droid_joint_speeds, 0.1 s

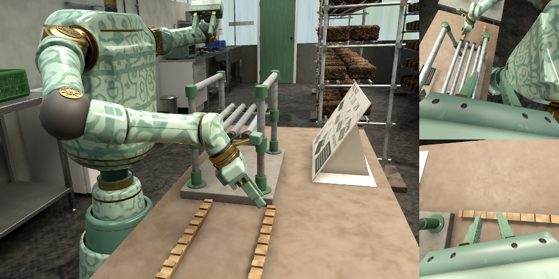R joints 66 55 -83 103 59 -59 -118, 554 -254 102, 54 14 -83, 26 -97 0, 33. L joints 100 66 -48 129 -79 102 -46, 302 169 481, 0 -62 -78, -100 0 0, 47. Torso joints 335. Base. Camera 662 -981 483, -28 91 -30, 96 28 -4

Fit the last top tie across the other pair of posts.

done
